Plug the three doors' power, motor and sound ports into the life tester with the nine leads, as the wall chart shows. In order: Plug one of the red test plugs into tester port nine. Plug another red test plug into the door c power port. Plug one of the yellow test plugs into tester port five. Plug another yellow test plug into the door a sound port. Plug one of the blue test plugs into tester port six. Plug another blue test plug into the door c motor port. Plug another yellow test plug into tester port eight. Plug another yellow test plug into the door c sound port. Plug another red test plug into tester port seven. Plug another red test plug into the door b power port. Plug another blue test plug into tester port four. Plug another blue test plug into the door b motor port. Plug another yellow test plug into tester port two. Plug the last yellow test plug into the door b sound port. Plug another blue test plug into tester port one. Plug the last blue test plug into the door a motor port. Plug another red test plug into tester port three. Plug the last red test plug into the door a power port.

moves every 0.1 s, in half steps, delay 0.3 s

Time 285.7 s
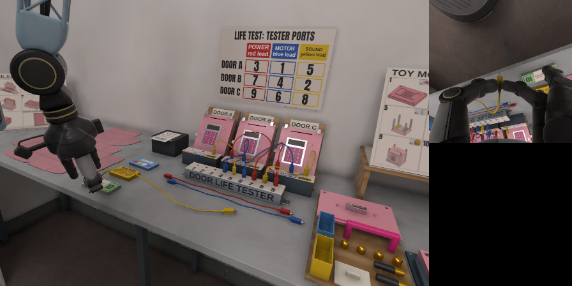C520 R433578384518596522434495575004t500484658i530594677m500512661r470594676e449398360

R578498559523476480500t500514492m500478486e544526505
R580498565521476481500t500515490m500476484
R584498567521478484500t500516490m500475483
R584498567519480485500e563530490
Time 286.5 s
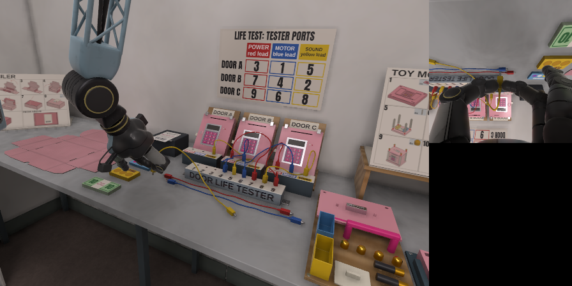C520 R464577410528579555412498548004t500484658i530594677m500512661r470595676e469408359

R534500525508494497500e610548444
R532500526508492497500e613558437
R533500527508492497500e614566429
R533500527508492497500e612574423
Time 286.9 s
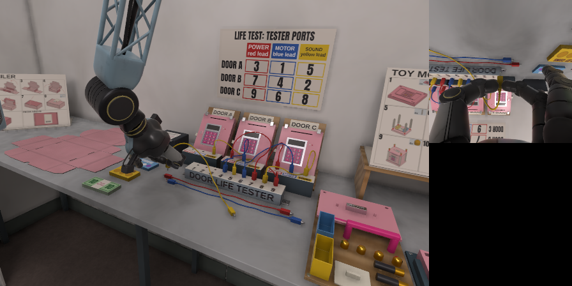C520 R472576416528575560410499543004t500484658i530594677m500512661r470595676e488416350

R536502528509492498500e608582418
R533500527509492498500e603590414
R536500531509492498500e598602408
R540500533510492497500e594616399
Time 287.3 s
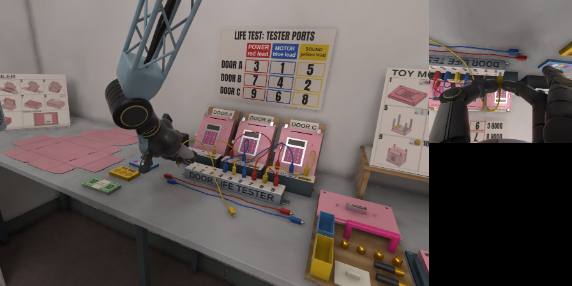C520 R479576422526572565408499539004t500484658i530594677m500512661r470595676e510430335

R545502536510492497500e582626400
R545500536510490497500e567628404
R541504537510490497500e554632412
R537510532509492498500e541634419
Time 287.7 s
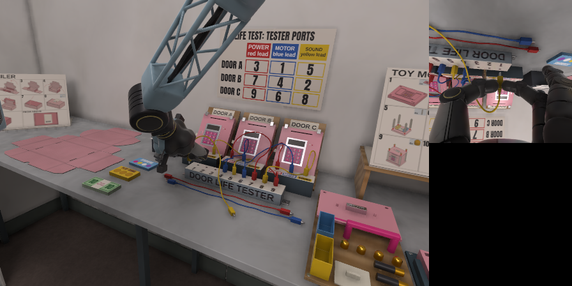C520 R487576429525567570406499534004t500484658i530594677m500512661r470595676e528452316

R536516531509492498500e528632428
R528518524508494497500
R515520514e509596458
R505518506503498500500t500514491m500477485r500499500e505582464
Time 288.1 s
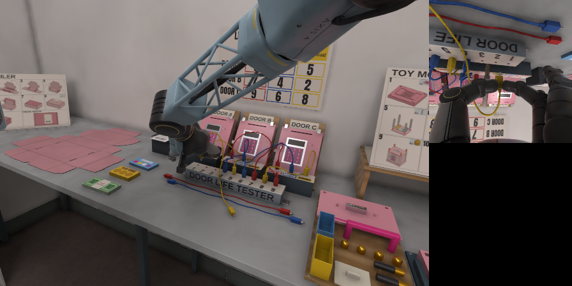C520 R495578436522563574404499528004t500484658i530594677m500512661r470595676e536477300

R503510500t500512492i500499500m500480487e501548479
Rt500511493m500482489
R498502501t500508495i500498501m500487492r500498501
R500500500502500499500i500499500m500487493r500499501
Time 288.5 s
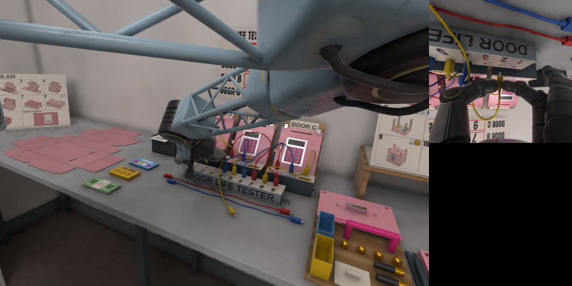C520 R498581438521562576404499527004t500484658i530594677m500512661r470594676e537491294

Ri500501500
Ri500502499r500501500
hold
R502492499
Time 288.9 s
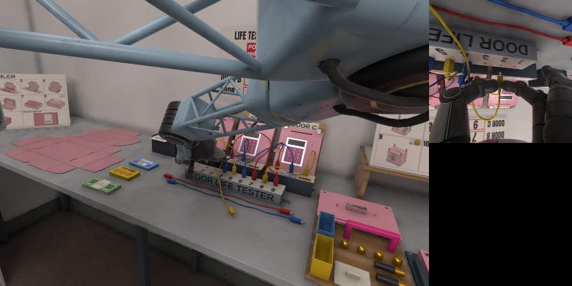C520 R498581439521561576404500527004t500484658i530592677m500512661r470593677e537492294

R500482500
R500466500498500501500
R499452498
R499448498490500503500m500486492r500501499
R501452502479500506500m500487493e494416522
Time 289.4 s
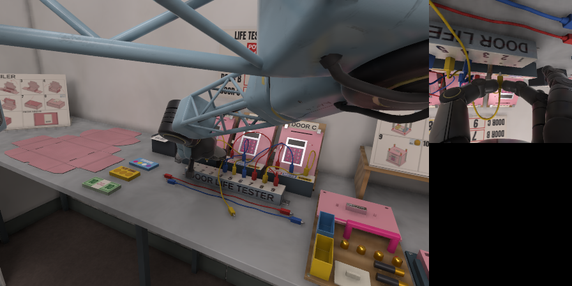C520 R498579439521561576404500527004t500484658i530594676m500512661r470594677e537490294

R499456506472500506500m500486492e489420531
R500464503468500507500t500510494m500484490e481404542
R500464503466500508500t500512492m500480487e471386552
R499466506466500508500t500513491m500478485
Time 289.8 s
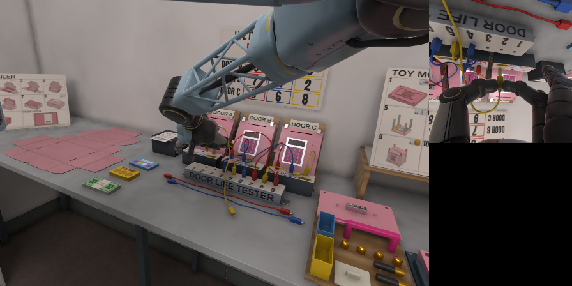C520 R498568438519569570404499527004t500484658i530594676m500512661r470594676e537472298

R501468504469500509500t500515490m500476483
R500472503473500508500m500475483
R500478503479500506500
hold
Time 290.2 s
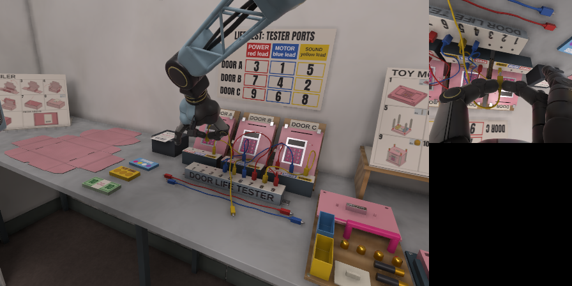C520 R498561439515584552404500527004t500485658i530594676m500512661r470595676e530451308

Rt500514491m500477485r500499500
Rt500511493i500498501m500482489r500497501
Rt500507496i500497501m500487493r500496502
Ri500498501r500499501
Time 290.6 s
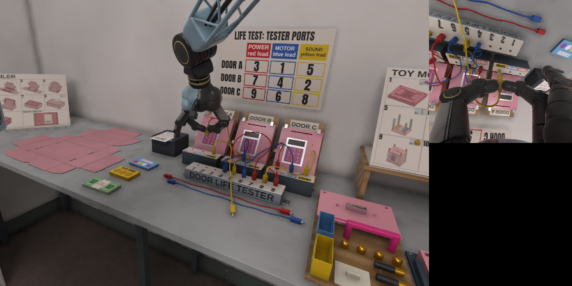C520 R498558439512590543404500527004t500485658i530594676m500512661r470595676e527445312

Ri500501500r500501500
Re489476508
Re475446519
Re464430525
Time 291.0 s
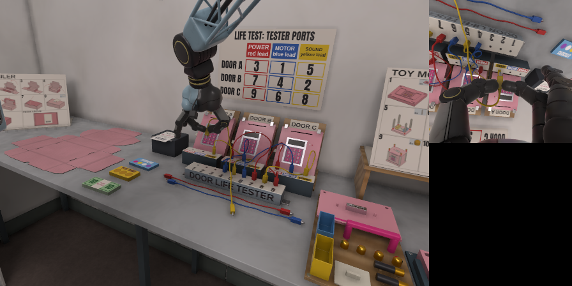C520 R498558439512590542404500527004t500484658i530592677m500512661r470592677e527445312

Rr500502499e457430530
R500498497498500501500e455432529
R499498498i500501499e453436531
Rt500509494m500485491e451440532
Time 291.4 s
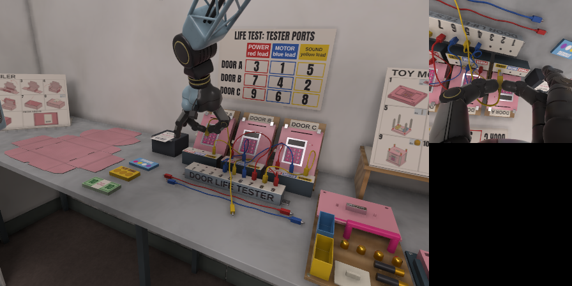C520 R498558439512590543404500527004t500484658i530594677m500512661r470593677e521433317

R500500500t500508495i500499500m500486492r500499500e450444533
Ri500499500m500487493e447448533
Ri500500501e447452533
Ri500501500r500501500e447456533
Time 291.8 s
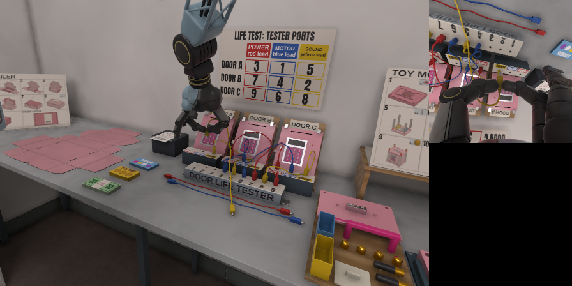C520 R498558439512590542404500527004t500484658i530594676m500512661r470594676e510420324

Re447458533
Re447464533
Re446468531
Re447472530
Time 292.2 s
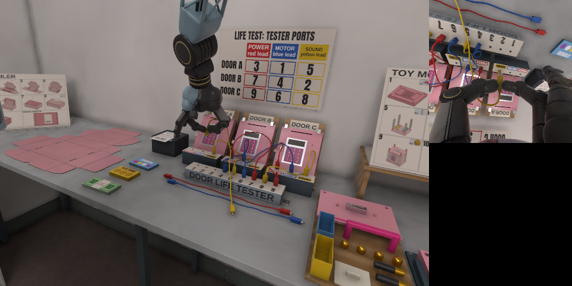C520 R498558439512590542404500527004t500484658i530594677m500512661r470594676e499410331

Re449474529
Re453478528
Re457482525
Re460484523
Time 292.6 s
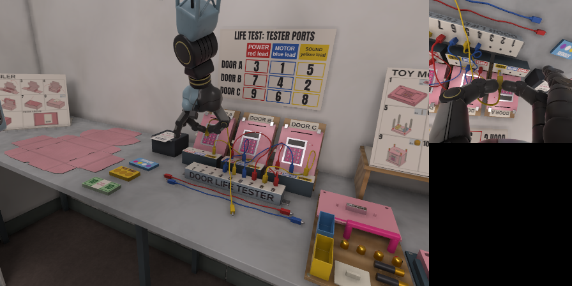C520 R498558439512590542404500526004t500484658i530594677m500512661r470594676e488404337

R500498500500502500500e465488519
Re470490517
Re475492514
Re480494513
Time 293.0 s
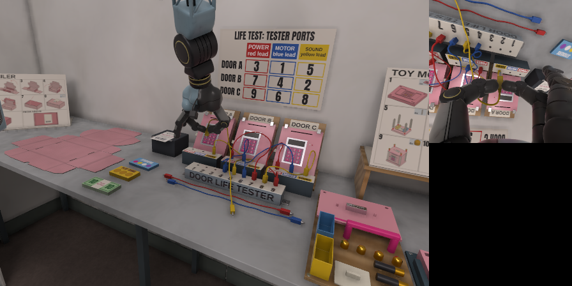C520 R498558439512590542404500527004t500484658i530594677m500512661r470594676e479401343

Re483496510
hold
Re488498507
hold
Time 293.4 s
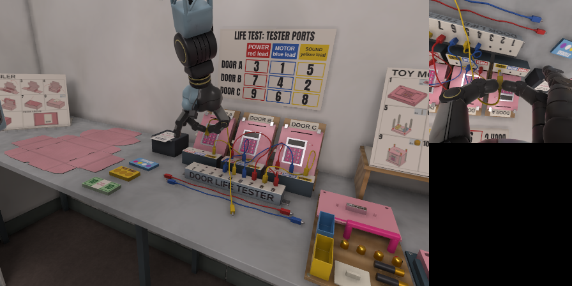C520 R498558439512590542404500527004t500484658i530594677m500512661r470594676e475399345

Re488498507
hold
Re491498504
hold
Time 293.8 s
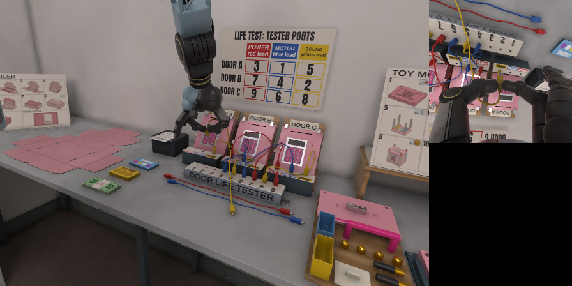C520 R498558439512590542404500527004t500484658i530594677m500512661r470594676e473399346

hold
Re492498503
hold
hold
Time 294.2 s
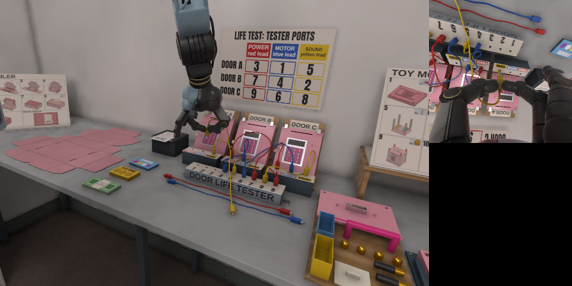C520 R498558439512590542404500527004t500484658i530594677m500512661r470594676e472399347

hold
hold
hold
R497500500503498500500
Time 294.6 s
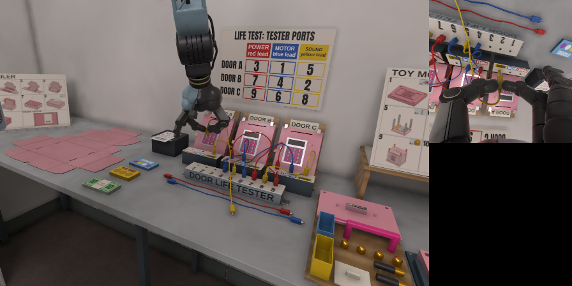C520 R498558439512590542404500527004t500484658i530594677m500512661r470594676e471399347

R493502500504498499500
R490504503506498498500
R485504506509498498500e476498515
R484502505510496497500e481498512
R490502500512498496500m500486491e490500507
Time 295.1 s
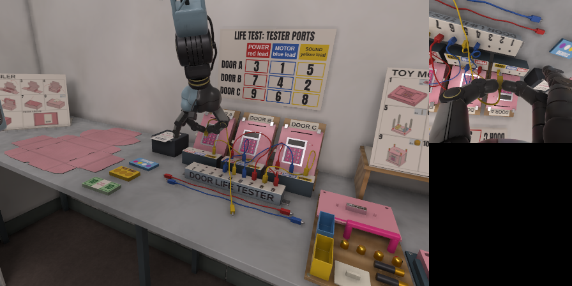C520 R497558439512589545403500526004t500484658i530594677m500512661r470594676e469398349

R491500502515498496500m500487492e501502502
R498500501516500495500m500486492e514504495
R504498499516502495500t500507496m500487493e528508487
R509498496515502496500t500508495m500486492e537508482
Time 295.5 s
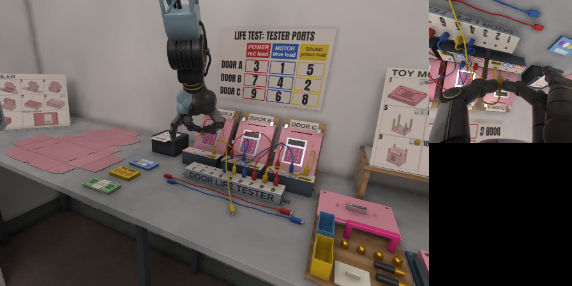C520 R494559441513584552403500524004t500484658i530594677m500512661r470594676e467398350

R514498492513504498500e540510480
R514498492512504496500m500486491e538510481
R511500492509504498500m500487492e532508483
R508500494506502498500m500486492e525506486
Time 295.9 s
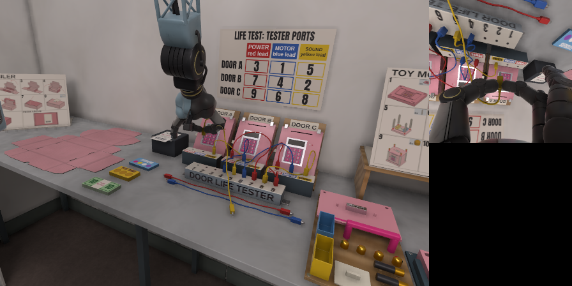C520 R496558440517578561403500526004t500484658i530594677m500512661r470594676e473400347

R506500495504500499500e516504491
Rt500507496m500487493e506502495
Rm500487492
hold
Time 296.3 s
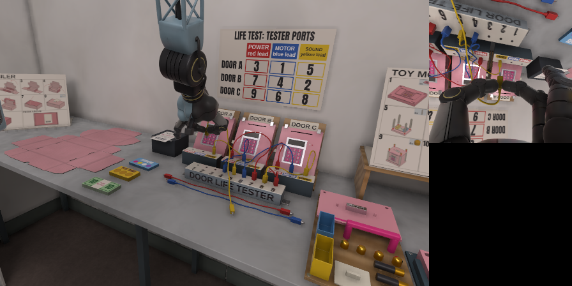C520 R498558439519574564404500528004t500484658i530594677m500512661r470594676e478401344

hold
R499506498504502499500
R500514497512502499500
R502524499520500497500t500508495m500486491
R502534499528500497500e564562504
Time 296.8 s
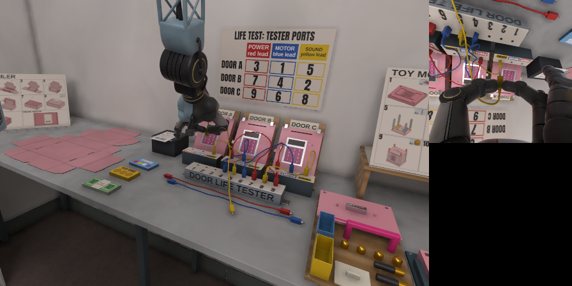C520 R498558439519574565404500528004t500484658i530594677m500512661r470594676e479402344

R500546497528500497500e568578511
R500556497525500496500t500510494m500483490e562586518
R502564499516500498500t500511493m500481488e548586524
R500568500509500498500t500513492m500479486e535578523
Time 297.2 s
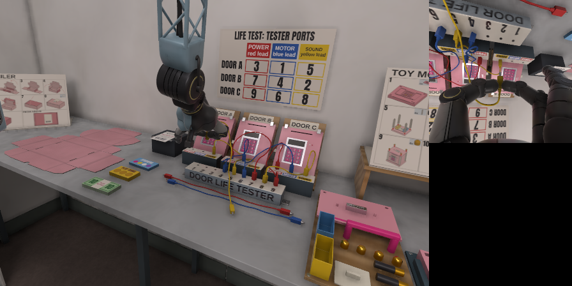C520 R498564439521563575404498529004t500484658i530594677m500512661r470594676e490413346

R500552500t500512493m500480487e522556519
R500532500t500510494i500499500m500483490r500499501e511534512
R499514498t500507496m500487493r500498501e506516505
R499508498r500499500
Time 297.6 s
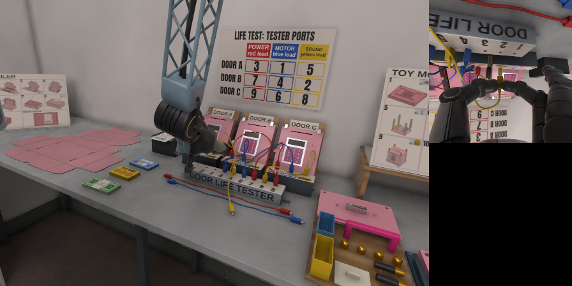C520 R498578439522555580404496529004t500484658i530594677m500512661r470594676e498429350

Rm500487492
Ri500501500r500501499
hold
hold
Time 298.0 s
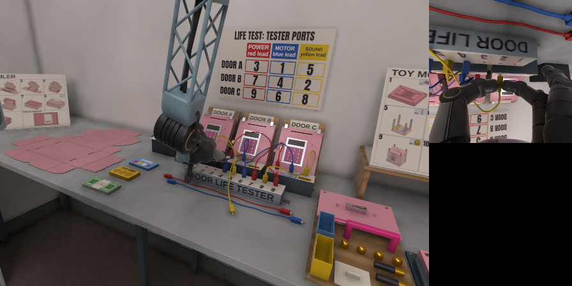C520 R498581439522555581404496528004t500484658i530593677m500512661r470593677e498431351

R499508498
R498516497498498501500
R497522500
R500522500
R500518500
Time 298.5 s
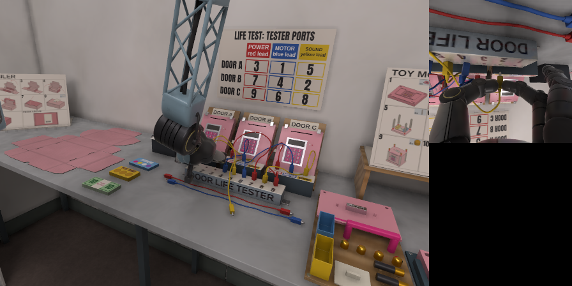C520 R498582438521555581404496528004t500484658i530594677m500512661r470594676e499433352

R500512500
R499506498t500508495m500486492r500501500
Rt500510494m500484490
R499504498t500511493m500481488
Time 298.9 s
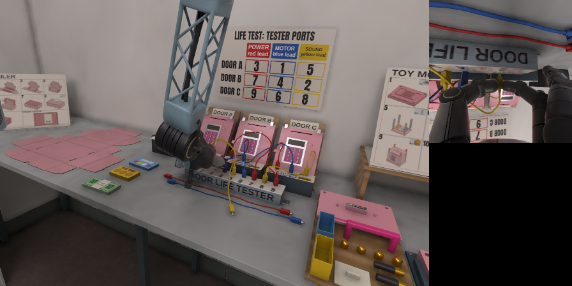C520 R498586439521555581404496528004t500484658i530594677m500512661r470594676e500436353

Rt500513492m500479487
R497504500500502503500t500515491m500476484
R497510500500514503500t500516490m500475483
R497516502500526500500
R495516504499532498500
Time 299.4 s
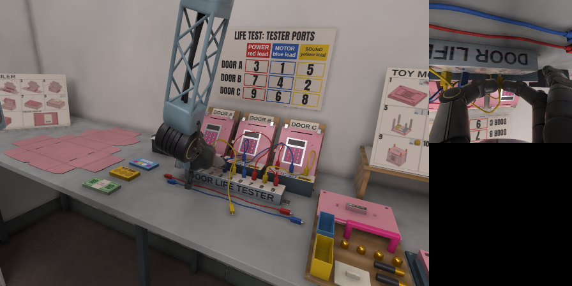C520 R498586439521555581404496528004t500484658i530594677m500512661r470595676e500436353

R494516502498530501500e469516536
R497514500498508501500
R500514500500482500500
R502510499500468500500
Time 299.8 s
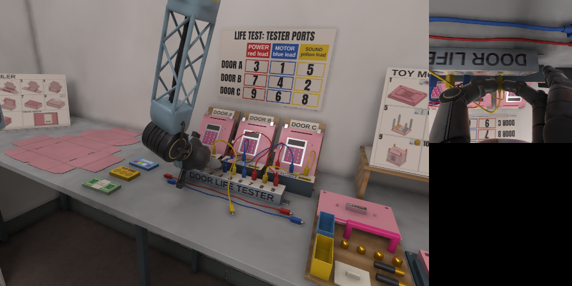C520 R498587439537555575412496547004t500484658i530594677m500512661r470595676e494438360

R502510499498468501500
R502512499498480501500
R500510500
R500508500
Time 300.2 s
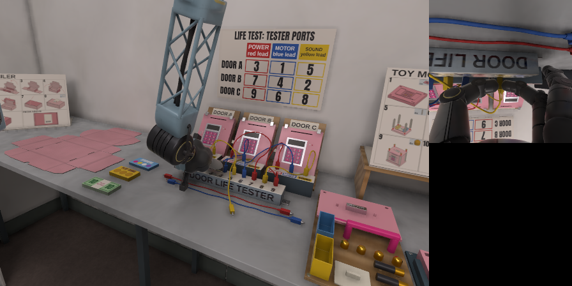C520 R498588439524555580405496531004t500484658i530594677m500512661r470595676e499438355

R498504501
hold
hold
R500500500
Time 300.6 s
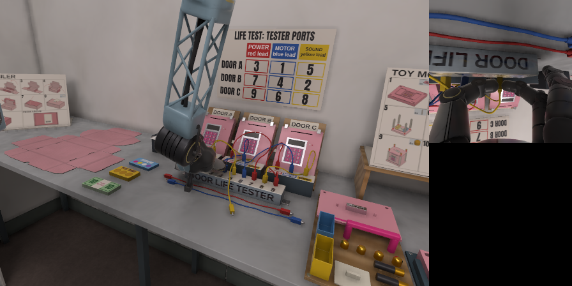C520 R498588438521555581404496528004t500484658i530594677m500512661r470595676e500438354

R500496500
R500494500
hold
hold
hold
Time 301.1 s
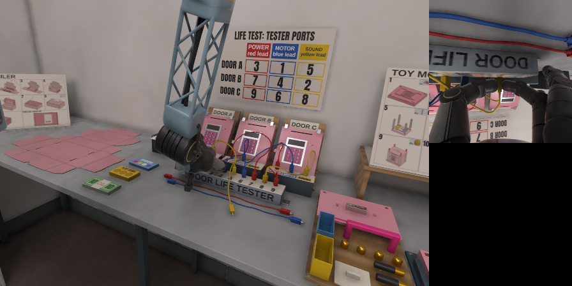C520 R498588438521556580404496528004t500484658i530594677m500512661r470595676e500437353

R500498500t500512492m500481487
Rt500504497m500493496
Rt500499500m500500501
R500500500m500501500
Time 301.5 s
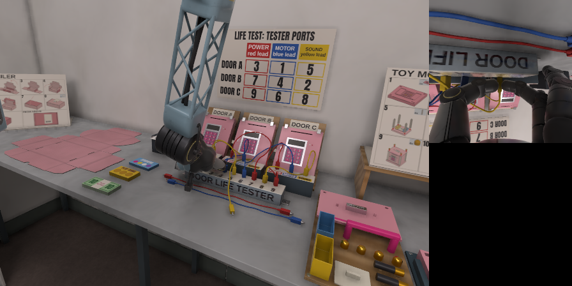C520 R498588438521556580404496528004t500484658i530594677m500512661r470595676e500437353

Rt500499500
R500500497t500498500m500502500
R498496491t500496500m500504500
R495490484t500493500i500510495m500508500r500510495
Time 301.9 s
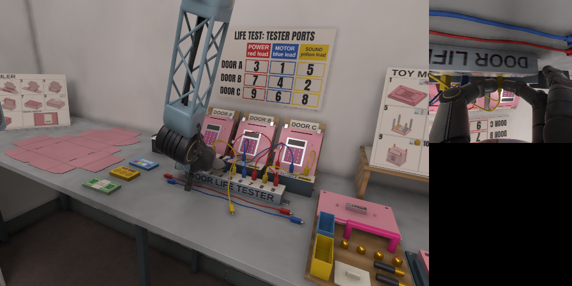C520 R498588439521555581404496528005t500484658i530594677m500512661r470595676e500437353

R494480472498498501500i500517491m500507499r500517491e505474481
R495472461494498502500t500497500i500517490r500517490e504460472
R501474459485496504500i500516489r500516489
R505486464478492507500i500514489r500514490
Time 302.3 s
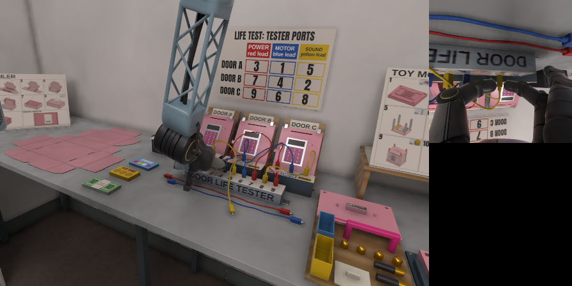C520 R497586435520556580404496527018t500478658i530603672m500519661r470604672e500435351

R511496472472488509500i500511491r500510492
R518500474466486511500r500506495
R521502474462486509500
R519504475462486509500i500502499
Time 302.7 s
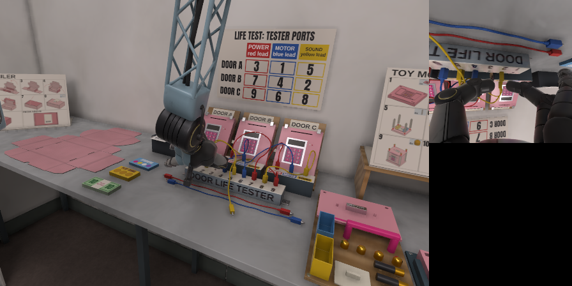C520 R497582427514568572403495523020t500477658i530621660m500521660r470622660e499424345

R517504477462486509500
R520504477460486507500
R520504477461486505500
R519504478461486505500
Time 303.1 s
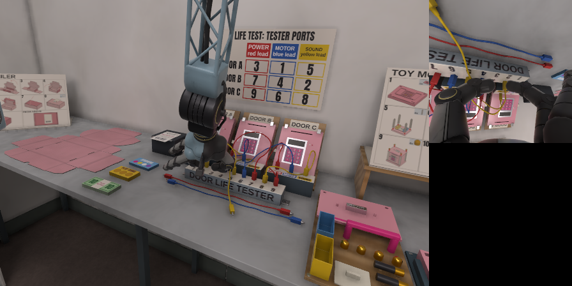C520 R501584421502585553401494514020t500477658i530625656m500521660r470624657e499417339

R517504477461486505500
R517504477461486505500
R517506480462486503500e495522526
R517508480461488502500e488524537
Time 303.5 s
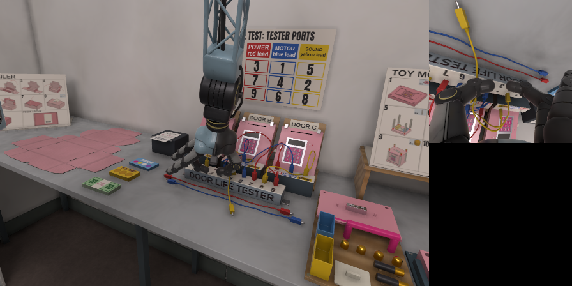C520 R505585416495596528400493505020t500477658i530625657m500521660r470624657e500417338

R515508481461486502500e485528544
R517508480460486500500e483532548
R517508480462486499500
R514510479460486497500
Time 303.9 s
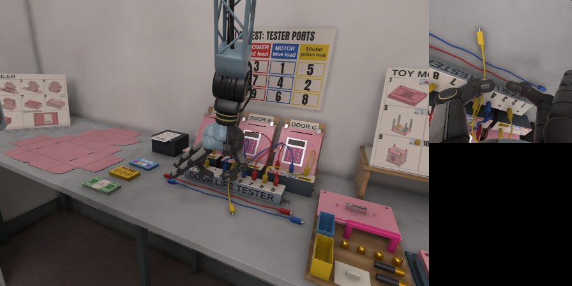C520 R508586410491600500400491497020t500477658i530625657m500521660r470624657e499422343

R514508479460486497500
R514510479462484496500
R516512478461484495500
R513512478462484493500
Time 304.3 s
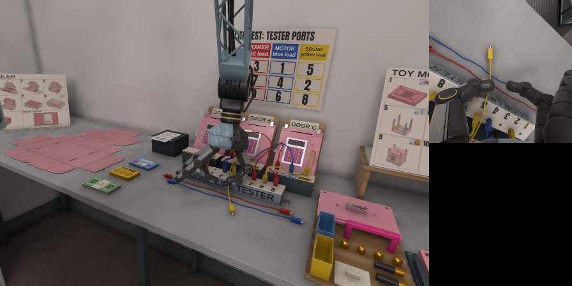C520 R512588405493596472401490489020t500477658i530625657m500521660r470624657e496430353

R513514480464484492500
R513516480467486493500
R511516484474490495500
R506512491482494496500
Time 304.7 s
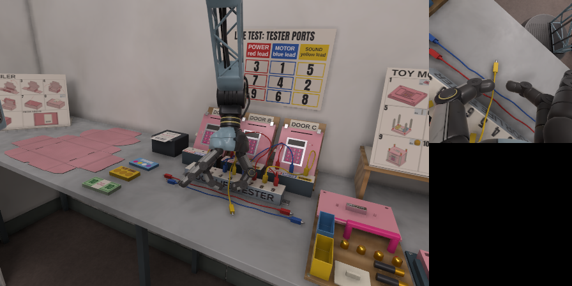C520 R515590399501585448403489480020t500477658i530625657m500521660r470624657e491441364

R501506494490496497500
R499502498
hold
hold
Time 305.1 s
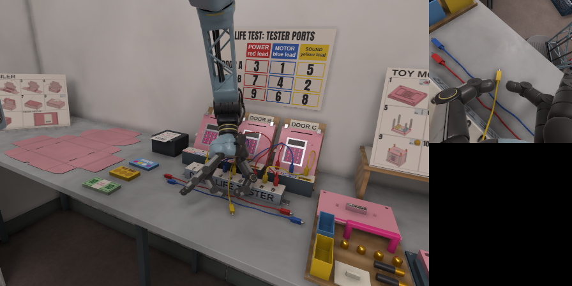C520 R516592397506577437403488477020t500477658i530625657m500521660r470624657e488449370

hold
R503510490500498500500
R504522482502494499500
R505530476502492499500
R504528479503494500500
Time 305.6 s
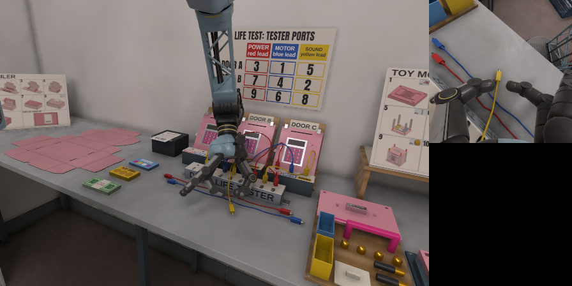C520 R516592397506577437404488476020t500477658i530625657m500521660r470624657e488449370

R503524488501496502500
R502514496
R498506501
hold
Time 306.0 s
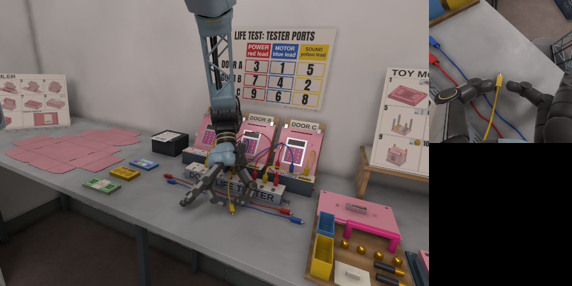C520 R517598392509578438405488472020t500477658i530625657m500521660r470624657e489451370

R499504498500500500500
hold
Rt500501501m500498500
R497504500498500501500t500504500m500495500
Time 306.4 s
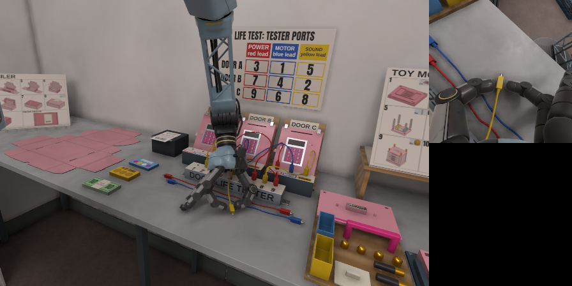C520 R518599392509578438405489472020t500478658i530625657m500521660r470624657e489451370

R496504501496500501500m500495500
Rt500504500m500495500
Rt500503501m500495500
Rt500503501m500495500
